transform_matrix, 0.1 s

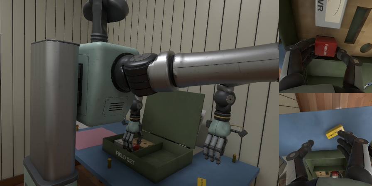R 407 -353 962, 1 1 -100, -100 1 -1, 66, tips 0 -43 145, 23 41 147, 0 41 147, -23 41 147. L 355 81 861, 1 -2 -100, 100 3 0, 51, tips 0 35 145, 23 -34 147, 0 -35 147, -23 -28 146. Base. Camera -320 -614 1266, 70 70 -11, 71 -70 7
right matrix: -0.009 -1.000 0.007 0.407 -1.000 0.009 0.014 -0.353 -0.014 -0.007 -1.000 0.962; gripper: 0.066; thumb: 0.000 -0.043 0.145; index: 0.023 0.041 0.147; middle: 0.000 0.041 0.147; ring: -0.023 0.041 0.147
left matrix: -0.032 0.999 0.005 0.355 0.999 0.032 -0.021 0.081 -0.021 0.005 -1.000 0.861; gripper: 0.051; thumb: 0.000 0.035 0.145; index: 0.023 -0.034 0.147; middle: 0.000 -0.035 0.147; ring: -0.023 -0.028 0.146
base: 0.000 0.000 0.000

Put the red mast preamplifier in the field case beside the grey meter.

right matrix: -0.009 -1.000 0.007 0.407 -1.000 0.009 0.013 -0.353 -0.013 -0.007 -1.000 0.962
left matrix: -0.032 0.999 0.000 0.355 0.999 0.032 -0.012 0.079 -0.012 -0.001 -1.000 0.858; gripper: 0.036; thumb: 0.000 0.025 0.143; index: 0.023 -0.026 0.145; middle: 0.000 -0.025 0.145; ring: -0.023 -0.029 0.146
